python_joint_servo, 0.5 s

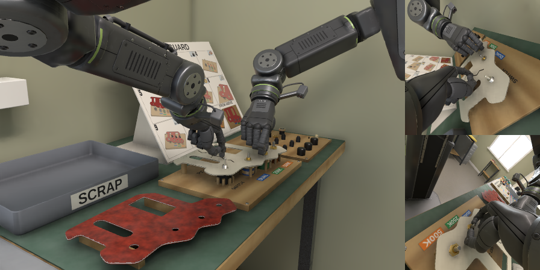R joints 80 32 -111 83 130 -58 -94, 447 -76 29, -3 4 -100, -56 83 5, 3, tips 14 28 90, 15 50 91, 5 37 59, -8 33 52, -18 33 47. L joints 72 43 -102 107 55 -32 9, 474 58 35, 14 0 -99, -38 92 -5, 0, tips 27 -66 80, 24 -92 102, 5 -33 54, -8 -32 50, -19 -32 46. Torso joints 792. Base. Camera -68 461 273, 78 -57 -26, -59 -81 1
right.servo_j([1.398, 0.556, -1.929, 1.444, 2.270, -1.004, -1.632])
right.gripper.move(0.003)
right.move_thumb(0.014, 0.028, 0.090)
right.move_index(0.015, 0.050, 0.091)
right.move_middle(0.005, 0.037, 0.059)
right.move_ring(-0.008, 0.033, 0.052)
right.move_little(-0.018, 0.033, 0.047)
left.servo_j([1.261, 0.747, -1.786, 1.873, 0.965, -0.557, 0.153])
left.gripper.move(0.000)
left.move_thumb(0.027, -0.066, 0.080)
left.move_index(0.024, -0.092, 0.102)
left.move_middle(0.005, -0.033, 0.054)
left.move_ring(-0.008, -0.032, 0.050)
left.move_little(-0.019, -0.032, 0.046)
torso.move(0.792)
base.move(0.000, 0.000, 0.000)

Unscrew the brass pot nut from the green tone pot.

right.servo_j([1.415, 0.525, -1.955, 1.410, 2.309, -1.047, -1.711])
right.gripper.move(0.007)
right.move_thumb(0.014, 0.026, 0.090)
right.move_index(0.015, 0.052, 0.091)
right.move_middle(0.005, 0.037, 0.060)
right.move_ring(-0.008, 0.034, 0.052)
right.move_little(-0.018, 0.033, 0.048)
left.servo_j([1.263, 0.725, -1.802, 1.854, 0.964, -0.596, 0.151])
left.move_index(0.024, -0.069, 0.106)
left.move_ring(-0.008, -0.032, 0.049)
left.move_little(-0.018, -0.032, 0.046)
torso.move(0.791)
